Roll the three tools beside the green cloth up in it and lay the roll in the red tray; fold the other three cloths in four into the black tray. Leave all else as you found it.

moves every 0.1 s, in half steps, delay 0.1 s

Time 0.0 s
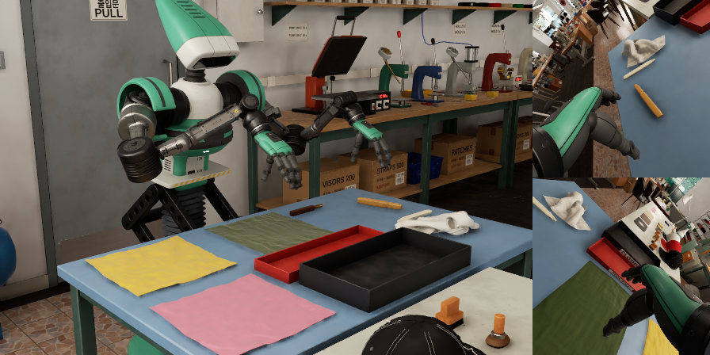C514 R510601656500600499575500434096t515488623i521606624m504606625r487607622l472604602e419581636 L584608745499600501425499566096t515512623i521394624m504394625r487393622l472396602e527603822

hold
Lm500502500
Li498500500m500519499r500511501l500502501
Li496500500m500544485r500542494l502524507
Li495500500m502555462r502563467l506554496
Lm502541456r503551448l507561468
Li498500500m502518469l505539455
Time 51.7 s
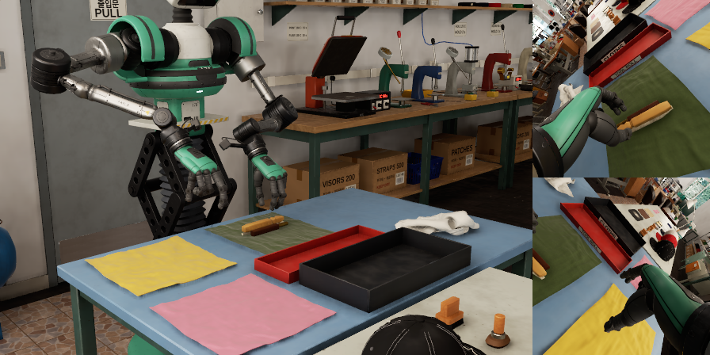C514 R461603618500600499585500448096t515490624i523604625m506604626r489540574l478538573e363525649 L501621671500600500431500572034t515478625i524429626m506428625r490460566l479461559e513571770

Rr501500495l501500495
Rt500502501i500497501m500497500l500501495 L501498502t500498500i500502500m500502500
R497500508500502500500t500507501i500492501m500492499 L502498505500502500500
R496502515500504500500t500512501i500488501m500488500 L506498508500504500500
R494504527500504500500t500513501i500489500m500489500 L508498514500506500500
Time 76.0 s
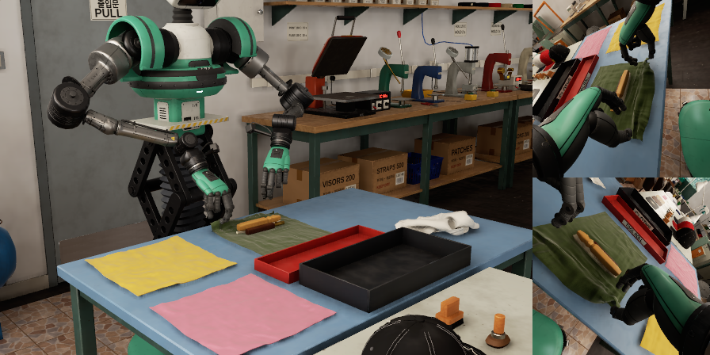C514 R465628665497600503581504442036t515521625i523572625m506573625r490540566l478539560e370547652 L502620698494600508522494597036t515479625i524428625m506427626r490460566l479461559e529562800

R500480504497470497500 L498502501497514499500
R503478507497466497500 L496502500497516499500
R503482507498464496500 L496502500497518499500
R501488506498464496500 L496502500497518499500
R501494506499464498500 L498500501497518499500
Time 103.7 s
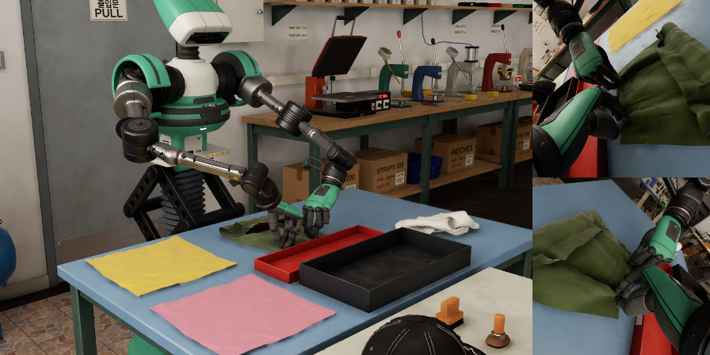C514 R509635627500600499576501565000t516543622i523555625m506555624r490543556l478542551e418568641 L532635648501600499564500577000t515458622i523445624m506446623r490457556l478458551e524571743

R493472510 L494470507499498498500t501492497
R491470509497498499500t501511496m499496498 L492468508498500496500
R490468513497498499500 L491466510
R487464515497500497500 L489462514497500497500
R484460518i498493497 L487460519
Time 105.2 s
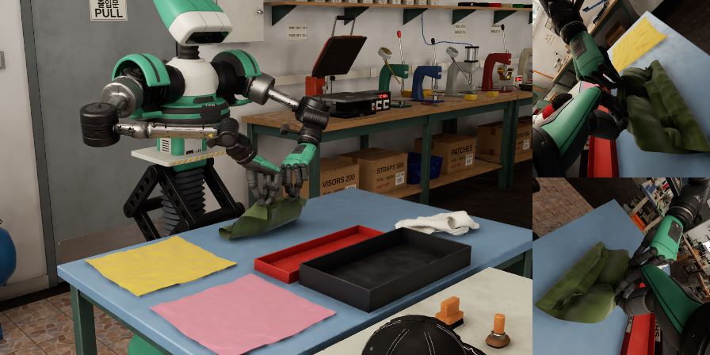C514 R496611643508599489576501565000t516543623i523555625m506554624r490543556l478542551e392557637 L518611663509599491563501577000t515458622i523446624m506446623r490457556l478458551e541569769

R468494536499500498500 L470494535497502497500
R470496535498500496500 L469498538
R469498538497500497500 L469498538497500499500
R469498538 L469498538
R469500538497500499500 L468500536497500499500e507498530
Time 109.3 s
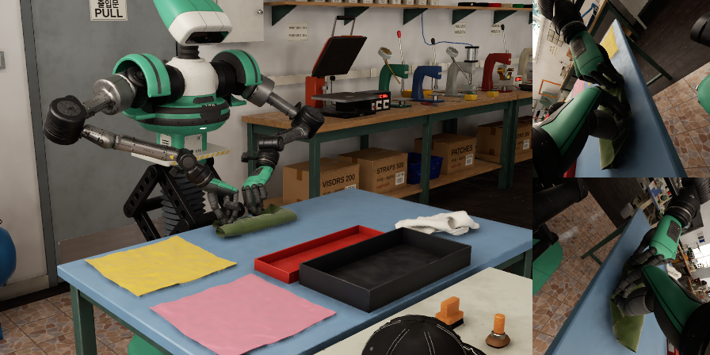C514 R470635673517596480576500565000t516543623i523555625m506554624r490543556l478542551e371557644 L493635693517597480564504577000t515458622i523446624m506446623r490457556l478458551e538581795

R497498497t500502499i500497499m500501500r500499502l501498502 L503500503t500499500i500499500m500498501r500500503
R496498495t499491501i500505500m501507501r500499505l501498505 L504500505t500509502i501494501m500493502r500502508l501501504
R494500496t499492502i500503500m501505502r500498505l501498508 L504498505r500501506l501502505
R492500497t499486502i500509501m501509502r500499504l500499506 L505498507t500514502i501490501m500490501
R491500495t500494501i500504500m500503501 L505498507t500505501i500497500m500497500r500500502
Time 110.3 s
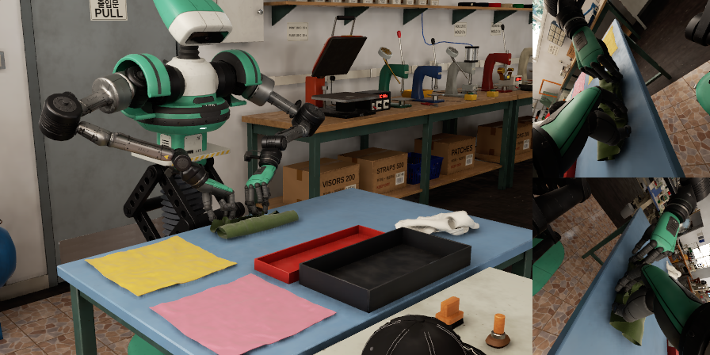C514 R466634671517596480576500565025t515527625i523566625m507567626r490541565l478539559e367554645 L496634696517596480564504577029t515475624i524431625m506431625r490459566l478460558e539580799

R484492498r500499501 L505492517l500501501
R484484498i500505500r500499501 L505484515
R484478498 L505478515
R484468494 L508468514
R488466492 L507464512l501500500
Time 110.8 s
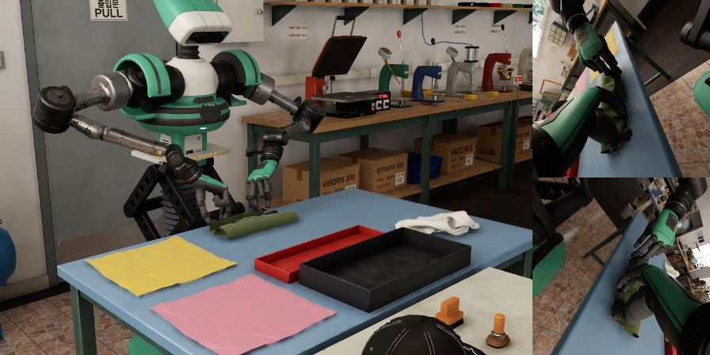C514 R462630670517596480576500565035t515522625i524572625m507572626r490540566l479539559e363548647 L497630700517596480564504577036t515479624i524428625m506428625r490460566l478461559e540576803

R493476494 L505476507
R497490499
hold
hold
L500498500
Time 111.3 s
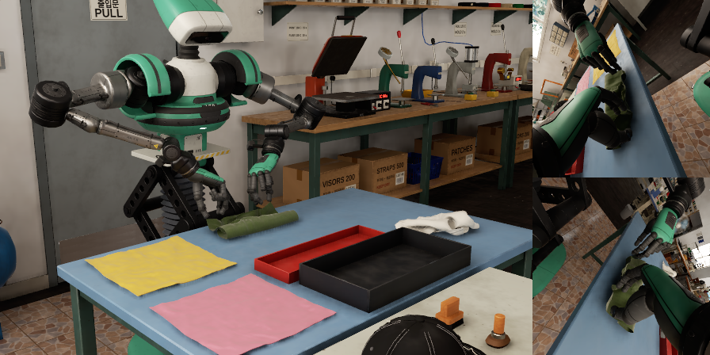C514 R461627670517596480576500565035t515522625i524572625m507572626r490540566l479539559e361546648 L498627701517597481564504577036t515479624i524428625m506428625r490460566l479461559e541575804

hold
hold
hold
R502496499501502502500t500499500i500501500m500501500 L504498500501498502500t500502500i500497500m500497500
R505492496503506503500t500493500i500506500m500507500 L506494499502496504500t500508500i500492500m500492500
R506488493505512502500t501488500i500512500m500512500 L511490500502492505500t500512500i500488500m500488500
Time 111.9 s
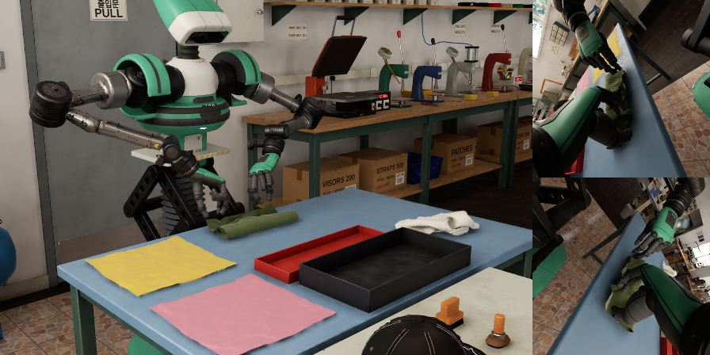C514 R462626670516597481577500563038t514520625i524574626m507574626r490540566l479539559e361546648 L498626701516597481563504578041t515481624i524425625m506425625r490460566l479461559e541574805

R507484490508516503500t501484500i500516500m500516500 L513486501505488507500
R509480490511520504500t500485500i500514500m500514500 L516482502506486508500e508484503
R512478488513522505500 L521480502506484508500
R514478487513528505500 L525478502507482510500
R516476486513532505500 L528478503507478512500
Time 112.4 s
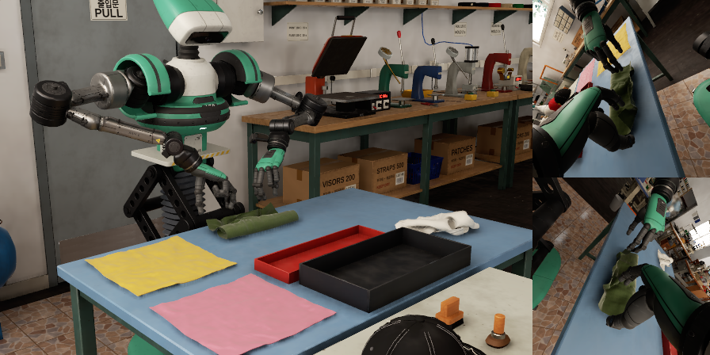C514 R464621667509599488588498548075t515502625i524592626m507592626r490540566l479539559e362546648 L503622702511599488552505585060t515491624i524416625m506416625r490460566l479461559e542571806

R515478485512534503500 L530480504507476510500
R517484484510534502500 L530482504504476509500
R520488485507534501500 L532486503503476507500
R521492488505536502500 L533490505503474507500
R524492494505538502500 L533494505502474505500
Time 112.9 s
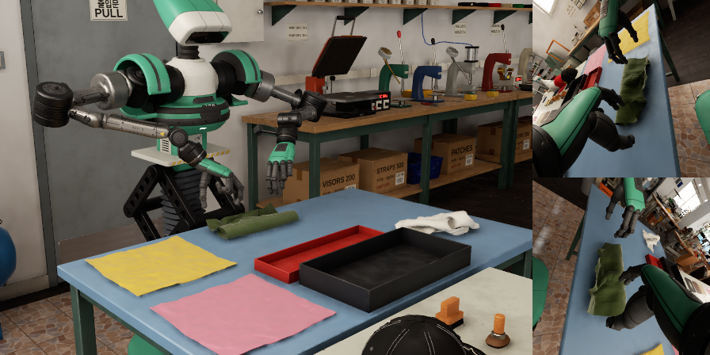C514 R468618663504600494598497518076t515501625i524592626m507592626r490540566l479539559e363547647 L511618703505600494531505595060t515491624i524416625m506416625r490460566l479461559e542569809

R524494496504538500500 L533494505502474504500
R528494499504538500500 L534494507503474503500
R531494502503538501500e536524482 L536494506503474503500
R533494505503538501500e544526481 L536496506502474504500
R536494506503538501500e550530480 L537496505502474504500
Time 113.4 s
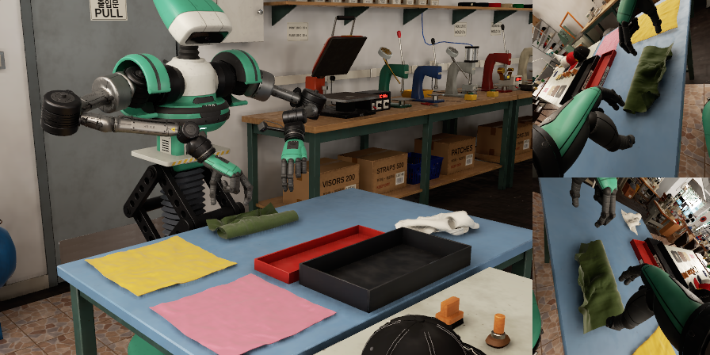C514 R476616663502600497599497485076t515501625i524592626m507592626r490540566l479539559e371553643 L520616705503600496508503600060t515491624i524416625m506416625r490460566l479461559e542567813

R536496508503538503500 L538496507502472504500
R538498507503538503500 L538496507503472501500
R538496507503538501500 L536498508503472501500
R538498507503538501500 L536498508501474502500
R537498510502538499500 L538498507501474502500
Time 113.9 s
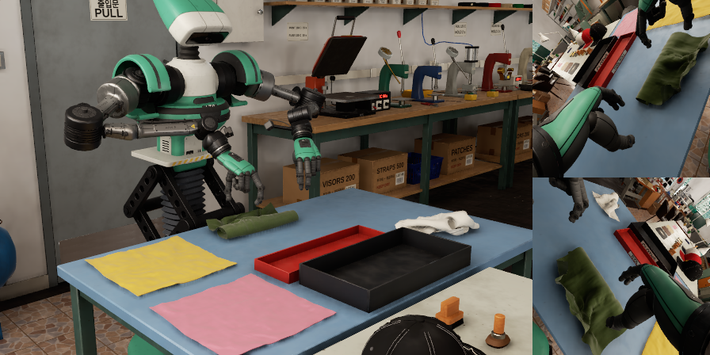C514 R485615665500600500588500452076t515501625i524592626m507592626r490540566l479539559e387562639 L529616707501600498483502599060t515491624i524416625m506416625r490460566l479461559e542566815

R537500510502536499500 L539498509503474501500
R535504511500532500500 L534498509503474501500
R533508510501528502500 L531498506501478502500
R528510509501524502500 L526498504500482500500
R523508507498518501500 L522498506500486500500
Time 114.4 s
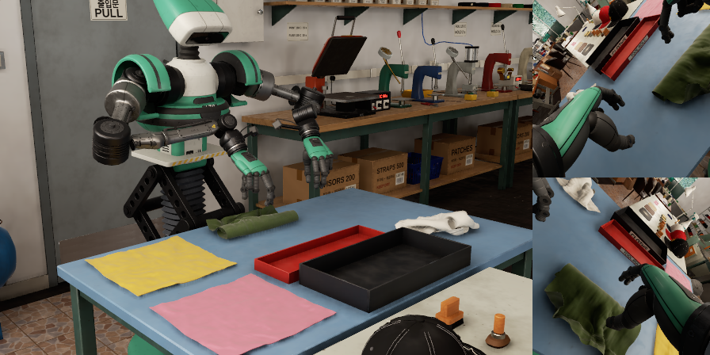C514 R494617668500600501571501430076t515501625i524592626m507592626r490540566l479539559e403571640 L538615708500600499463501593060t515491624i524416625m506416625r490460566l479461559e541566817

R518506505498514501500 L515500504500488500500
R513504505500510500500 L512500503500490500500
R508502503500506500500
hold
hold
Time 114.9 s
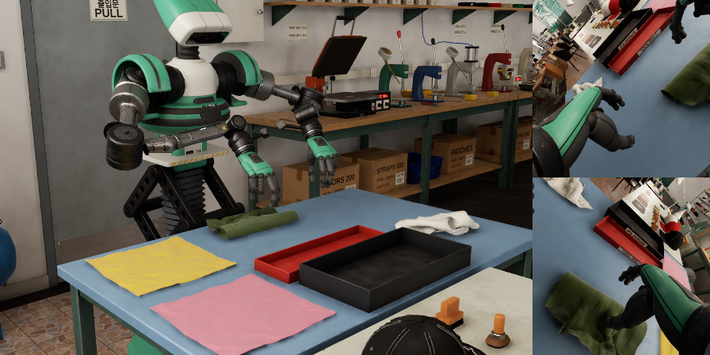C514 R497618669500600500565501424076t515501625i524592626m507592626r490540566l479539559e409574642 L541615709500600499457501590060t515491624i524416625m506416625r490460566l479461559e541566817

hold
Ri500501500
Rt500497500i499504500m499502500r500499505l501500502
Rt500492500i498507500m499507500r499502527l502496512
Rt501489499i498508500m498511500r497527550l499510539
Rt501490498i498509499m498511499r496560548l494543547
Ri499506498r498558527l491563529
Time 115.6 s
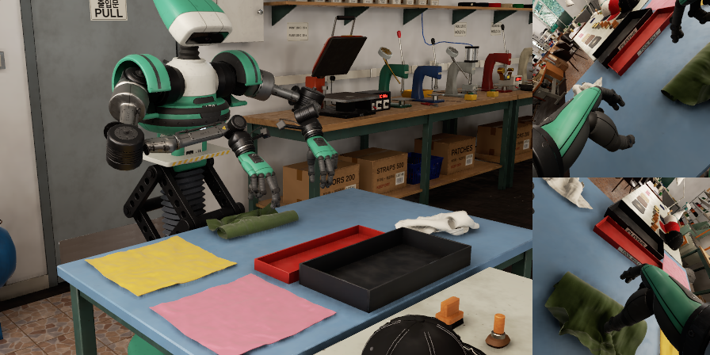C514 R497618669500600500565501424096t515490624i521602625m505603626r487564617l478548599e409574642 L540615709500600499457501590060t515491624i524416625m506416625r490460566l479461559e541566817

Rr500541505l494551506
Rt500499500l499525495
Rm500501500r500508499l501509496
Rl500506497
hold
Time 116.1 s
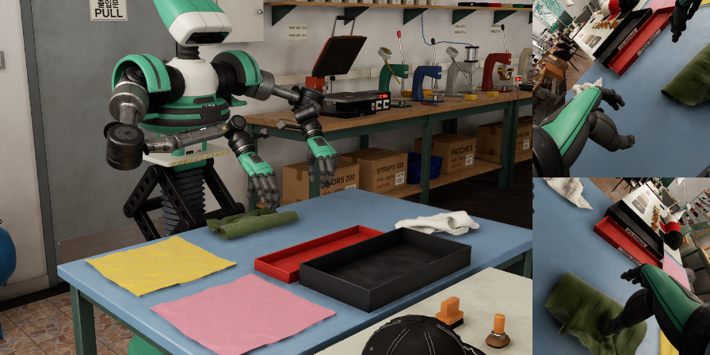C514 R497618669500600500565501424096t515488623i521601626m504606625r487607622l473600604e409574642 L540615709500600499457501590060t515491624i524416625m506416625r490460566l479461559e541566817

hold
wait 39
Rt500503501i500502499m500499500r500499500
R499504503t500510502i500497500m500493501r500494500l500496502
R499510503t500509501i500492499m500488500r500488500l500491505
R497518503i500494499m500488500r500489500l500491504e498500501
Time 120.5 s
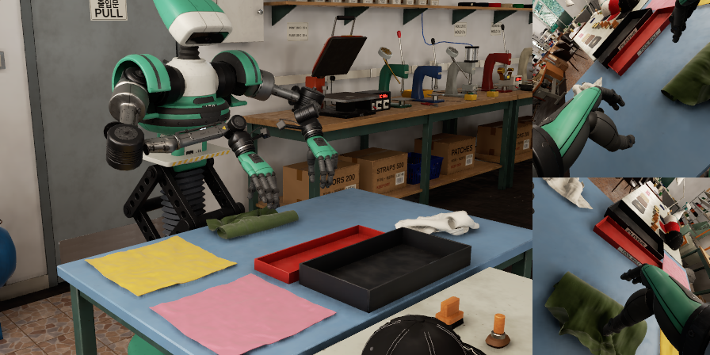C514 R497619669500600500565501424091t515494625i521597627m504602625r487603622l472601604e409574642 L540615709500600499457501590060t515491624i524416625m506416625r490460566l479461559e541566817

R495524504499502498500t500504500m500496500r500496500
R495526504t499504500m500497500r500497500
R495530504t500505501i500499500
R499528503t500501500i501500500r500499500
R499530503t500504500i500497500r500499500
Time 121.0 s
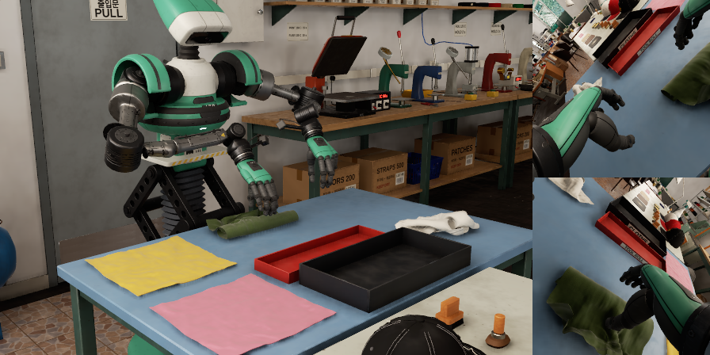C514 R496625670500600500565500424076t515501625i521592625m504593625r487594622l472594607e408576643 L540615709500600499457501590060t515491624i524416625m506416625r490460566l479461559e541566817

R499530503t500509500i500495500m500498500
R498530501t500499500i500499500m500499500
R500528500i500503500m500501500l501498501
R500526500m500501500
R500520500i500502500
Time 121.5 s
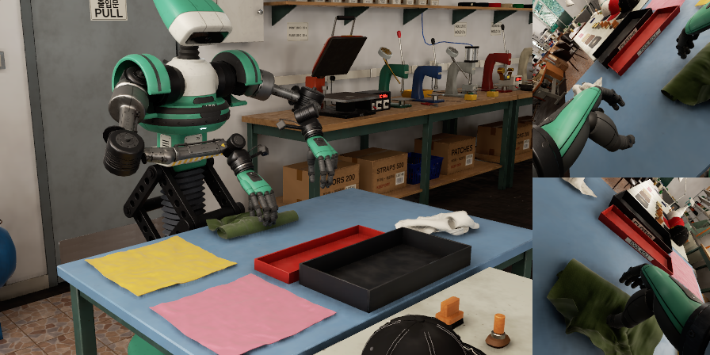C514 R496633670500600500565500424074t515502625i521591625m504592625r487593622l472593607e407579645 L540615709500600499457501590060t515491624i524416625m506416625r490460566l479461559e541566817

R500514500l500500501
Rl500501500
R498502501l500502499
hold
hold
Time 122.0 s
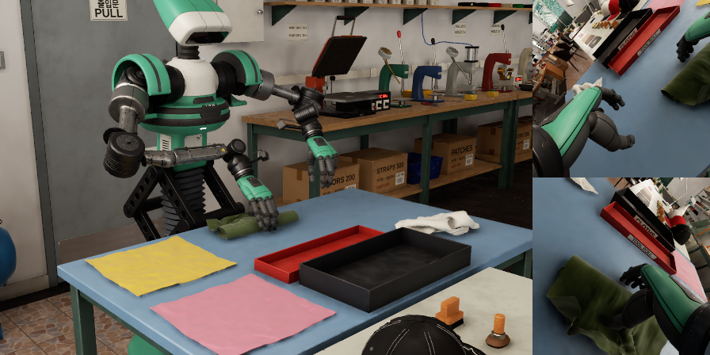C514 R496635670500600500565500424076t515501625i521592625m504592625r487593622l473592608e407579645 L540615709500600499457501590060t515491624i524416625m506416625r490460566l479461559e541566817

Rt500501500i500498500m500497500r500498500l499497501
Rt500503500i500495500m500495500r500496500l499496501
Rm500495500r500496500
Rt500503500i500495500m500496500r500495500
Rt500503500m500497500
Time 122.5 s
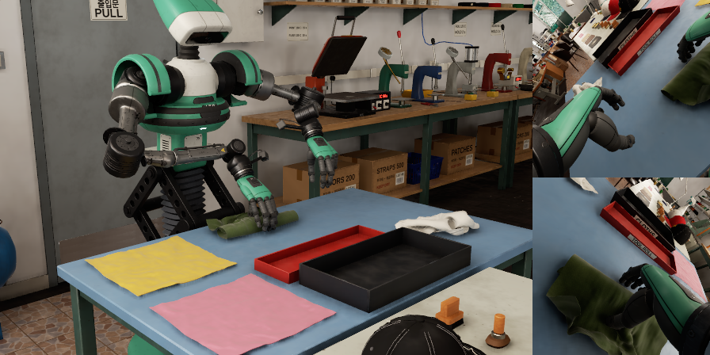C514 R496635670500600500565500424069t515503625i521588625m504588625r487589622l473584611e407579645 L540615709500600499457501590060t515491624i524416625m506416625r490460566l479461559e541566817

hold
Rt500503500l499507498
Rt500499500r500498500
Rt500504500i500497500m500498500r500493500
Rt500501500i501500500m499500500r500500499l500501500
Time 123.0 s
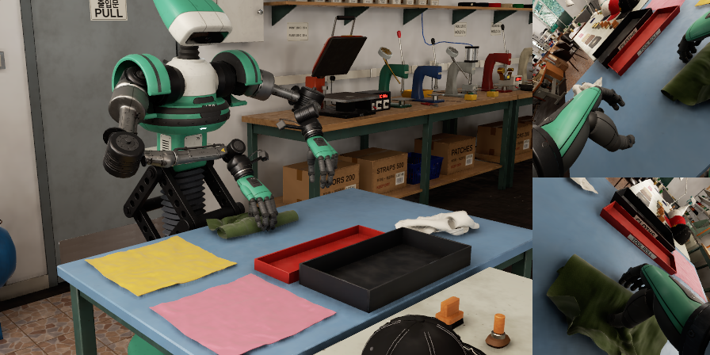C514 R496635670500600500565500424063t515506625i521585625m504585625r487584622l472589609e407579645 L540615709500600499457501590060t515491624i524416625m506416625r490460566l479461559e541566817

Rt500502500i500498500m500499500r500498500l500495500
Ri500501500m500501500r500504500l500499500
Rt500501500i500497500m500497500r500497500
Rt500503500i500495500m500495500r500496500l500497500
hold
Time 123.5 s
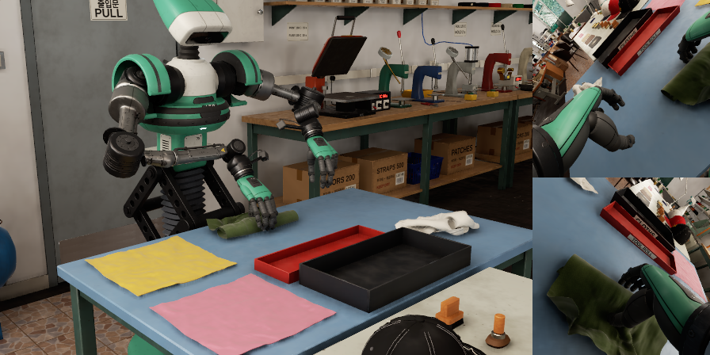C514 R496635670500600500565500424058t515509625i521582625m504582625r487582621l472587609e407579645 L540615709500600499457501590060t515491624i524416625m506416625r490460566l479461559e541566817

Rt500503500
Rt500503500
Rt500503500
Ri500498500m500499500r500496500l500495500
Rt500509499i500493500m500496500r500493500l500492500
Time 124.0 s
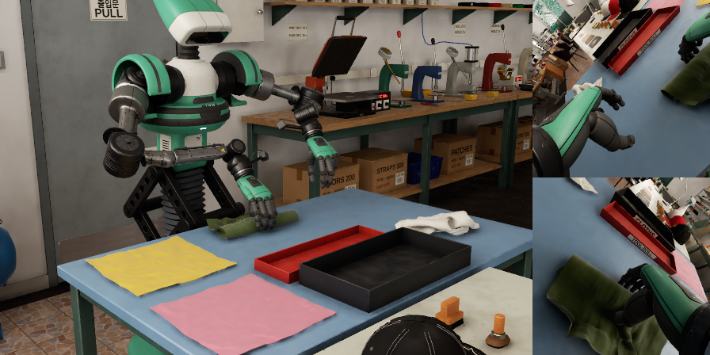C514 R496635670500600500565500424051t515513625i521579625m504580625r487579622l473581610e407579645 L540615709500600499457501590060t515491624i524416625m506416625r490460566l479461559e541566817

Rt501516498i500490499m500494499
Rt501517497i500490498m500493499r500494500l500495500
Rt501515497i500490498m500493499r500494500l500494500
Rt501512497i499490498m500494499r500494500l500494500
Ri499489498m500494499r500495500
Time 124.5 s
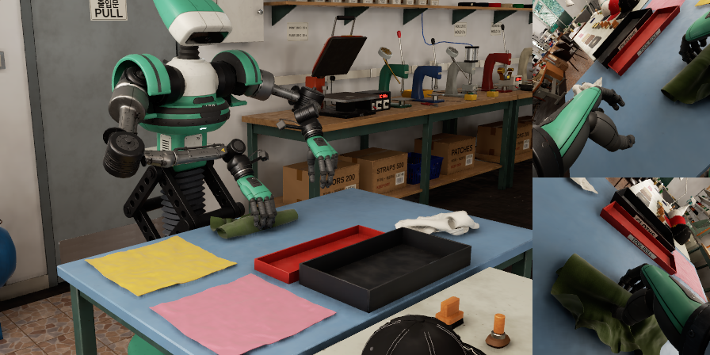C514 R496635670500600500565500424034t516523624i521572625m504572625r487570622l472570610e407579645 L540615709500600499457501590060t515491624i524416625m506416625r490460566l479461559e541566817

Rt500513497r500495500l500497500
Ri500489498
Rt500514497m500495499
Rt500515497r501496499
R500500500i500489498l500499499
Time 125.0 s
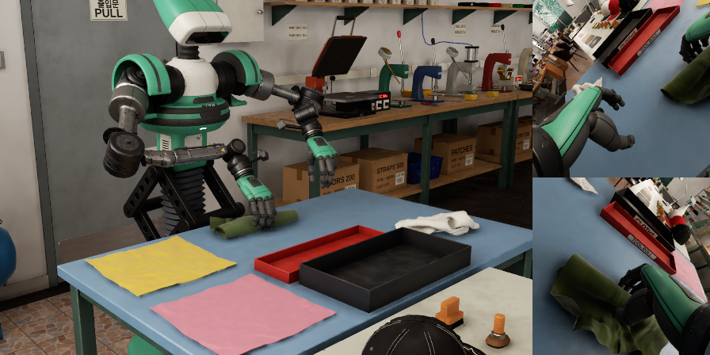C514 R496635670500600500565500424033t516522624i521571625m504570625r487568622l472567610e407579645 L540615709500600499457501590060t515491624i524416625m506416625r490460566l479461559e541566817

R500494500
R500486500497500499500t500516497l500499500
R503476497496500495500m501495499r500497499e501488493
R506468493493500494500t501511497i500491498m500496500r500496500l500497500
R510462489492500492500m500496500
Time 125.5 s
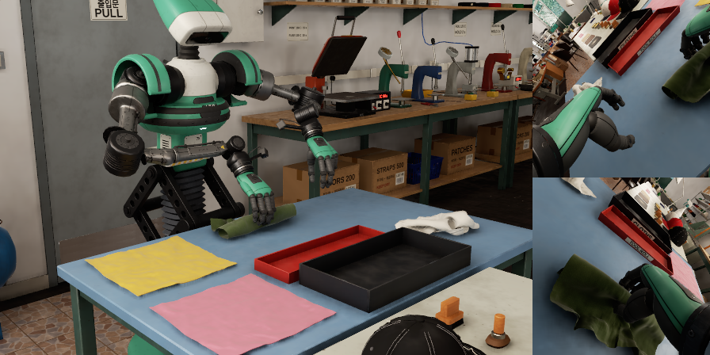C514 R497631669503600497565496424018t516532623i521565624m504565624r488564622l472566609e407578644 L540615709500600499457501590060t515491624i524416625m506416625r490460566l479461559e541566817

R513462485490500491500i499492499r500496500l500497500
R519464474487500490500t501510497i499491498m500496499l500497500
R525468467486500489500t500511497r500497500
R529472461485500487500i500491498r500497500l500498500
R530478458483500486500t500512497i500491498m500496500
